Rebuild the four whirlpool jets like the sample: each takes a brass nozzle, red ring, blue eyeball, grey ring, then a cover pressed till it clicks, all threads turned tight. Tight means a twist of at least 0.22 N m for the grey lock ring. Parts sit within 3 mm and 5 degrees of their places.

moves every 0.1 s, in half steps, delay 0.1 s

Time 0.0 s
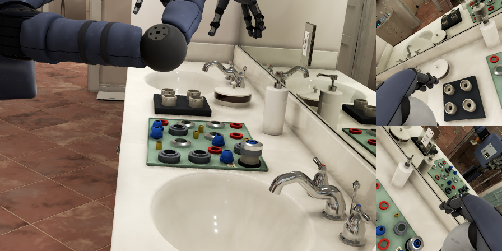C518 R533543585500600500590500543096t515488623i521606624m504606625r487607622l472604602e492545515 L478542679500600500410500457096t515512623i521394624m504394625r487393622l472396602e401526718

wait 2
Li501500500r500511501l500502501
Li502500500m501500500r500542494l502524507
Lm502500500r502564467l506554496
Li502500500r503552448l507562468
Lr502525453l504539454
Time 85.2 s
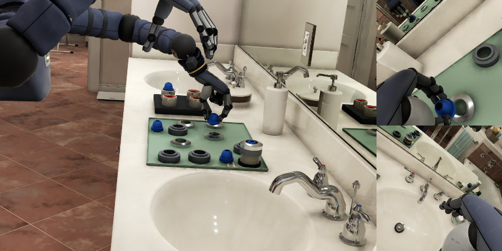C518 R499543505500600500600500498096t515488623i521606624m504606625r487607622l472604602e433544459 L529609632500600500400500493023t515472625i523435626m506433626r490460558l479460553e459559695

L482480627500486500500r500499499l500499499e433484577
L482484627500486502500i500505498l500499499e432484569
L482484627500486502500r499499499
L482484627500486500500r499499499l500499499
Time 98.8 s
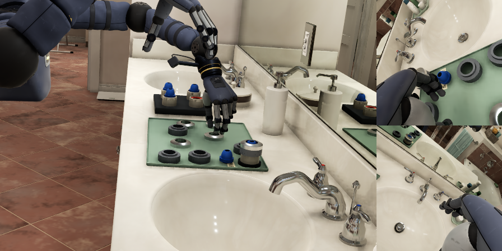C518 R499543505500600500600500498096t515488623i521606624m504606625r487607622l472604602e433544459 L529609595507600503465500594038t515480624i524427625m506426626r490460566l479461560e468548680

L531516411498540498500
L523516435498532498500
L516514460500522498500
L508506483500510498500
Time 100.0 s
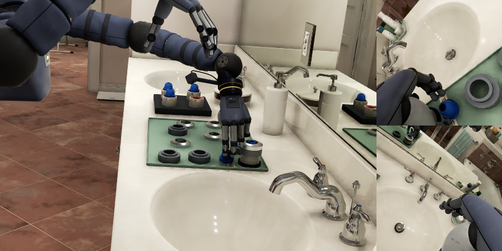C518 R499543505500600500600500498096t515488623i521606624m504606625r487607622l472604602e432544459 L536617576509600501494500600038t515480624i524427625m506426626r490460566l479461560e473559650

L500512500
hold
hold
Lt500497500i500503500m500505499
Lt500496500i500504500m500506499
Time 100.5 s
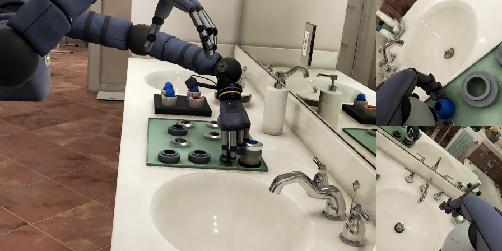C518 R499543505500600500600500498096t515488623i521606624m504606625r487607622l472604602e433544459 L536619576509600501494500600038t515480624i524427625m506426626r490460566l479461560e473561649

Lt500496501m500506500
Li500504500m500505500
Lt500497500i500504500m500505500
Lt500495500i500504500m500505500
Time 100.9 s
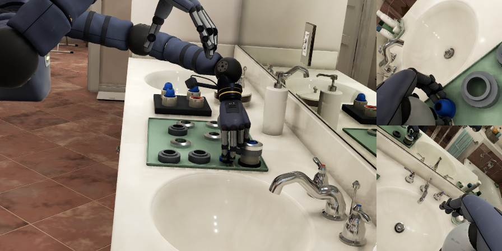C518 R499543505500600500600500498096t515488623i521606624m504606625r487607622l472604602e433544459 L536619576509600501494500600029t515476625i524431625m506433625r490460566l479461560e473561649

Lt500499500i500504500m500502500
Li499504500m500500499
Li499505500m500500499
Li500505500
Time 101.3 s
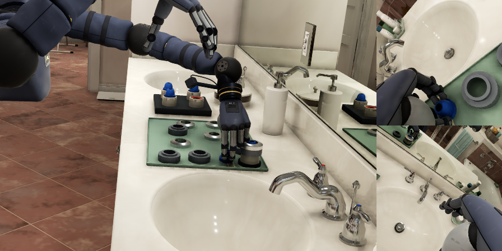C518 R499543505500600500600500498096t515488623i521606624m504606625r487607622l472604602e433544459 L536619576509600500494500600026t515476625i524435625m506435625r490460566l479461560e473561649

Li500506500
Li500507499
Lt500495499i499503499m500501500
Lt501490498i499504498m500503499r500500499l500500499
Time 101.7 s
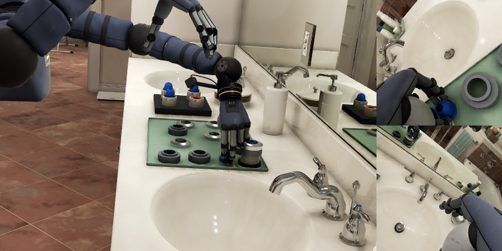C518 R499543505500600500600500498096t515488623i521606624m504606625r487607622l472604602e433544459 L536619576509600500494500600025t515477625i525438626m506435625r490460566l479461560e473561649

Lt501486497i498506498m500505499r500500497l501500497
Lt502486497m500505498
L500500502i499508498r500500497
L499490508500498500500r500500497l501500497
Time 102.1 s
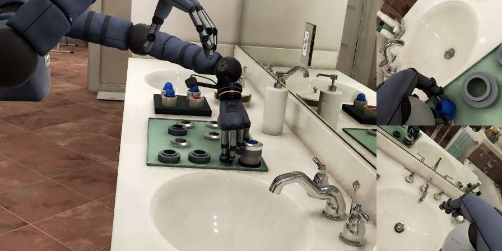C518 R499543505500600500600500498096t515488623i521606624m504606625r487607622l472604602e433544459 L536619576509600500494500600023t514474624i524437626m506435625r490460563l479461557e473561649

L498478518500494500500
L496470542500484500500r500500497
L491468565500472500500r500500497l500500498
L485468593500458500500e484456617
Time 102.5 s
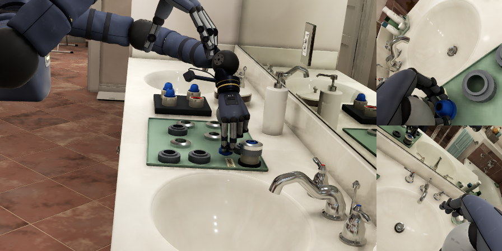C518 R499543505500600500600500498096t515488623i521606624m504606625r487607622l472604602e433544459 L535615582509600502486500599022t514474624i525437626m507437624r490460560l479461555e473559656

L480472612500450500500e472444625
L481474621500448502500r500499498l500499498e459442620
L481478619500448502500e455450603
L481480619500448502500e451450590
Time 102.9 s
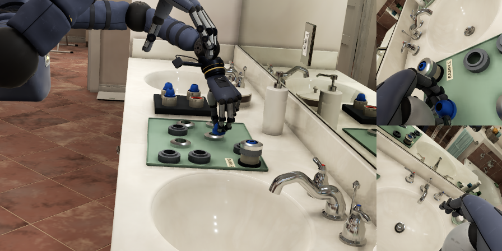C518 R499543505500600500600500498096t515488623i521606624m504606625r487607622l472604602e433544459 L532608607508600505451500587022t514474624i525437626m507437624r490460558l479460552e467548682

L481484619500448502500r499499499l500499499
L483486621500446500500
L483486621500446500500
L481488621500448502500t503488497i498509497r500498499l500499500e441482562
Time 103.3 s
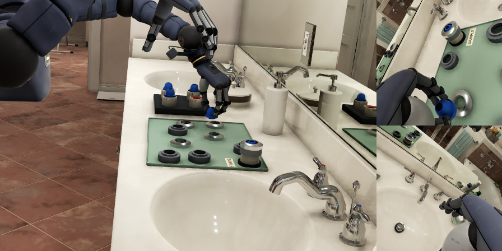C518 R499543505500600500600500498096t515488623i521606624m504606625r487607622l472604602e433544459 L528605633506600507421500562022t514474624i525437626m507437624r490459556l478459551e455539701

L483488621500448502500e442484555
L483490621500446500500e441488550
L483492623502446500500
L483494623502448502500
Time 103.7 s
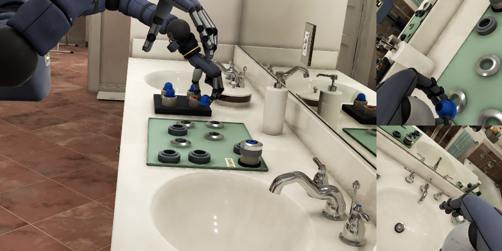C518 R499543505500600500600500498096t515488623i521606624m504606625r487607622l472604602e433544459 L524603659503600508404501527022t515474624i524437626m506437624r490457556l478458551e442536713

L483496621500450502500
L485498611500452500500e456500526
L486500597502458500500
L490502575502466500500
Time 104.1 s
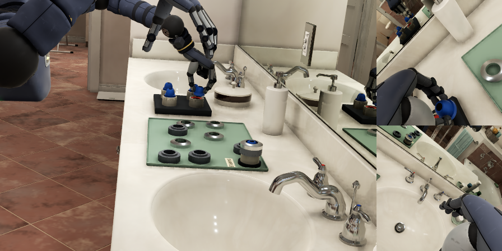C518 R499543505500600500600500498096t515488623i521606624m504606625r487607622l472604602e433544459 L520602684499600508400500490022t515474624i524437626m506437624r490457556l478458551e431537721

L493506553502476500500
L496506530500488500500
L499502510500496500500
hold
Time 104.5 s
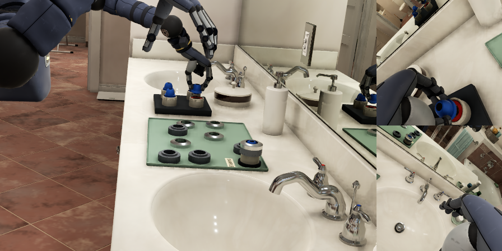C518 R499543505500600500600500498096t515488623i521606624m504606625r487607622l472604602e433544459 L518603694498600508403500475022t515474624i524437626m506437624r490457556l478458551e426538723

hold
hold
Lt501488497m500502499
L502506500
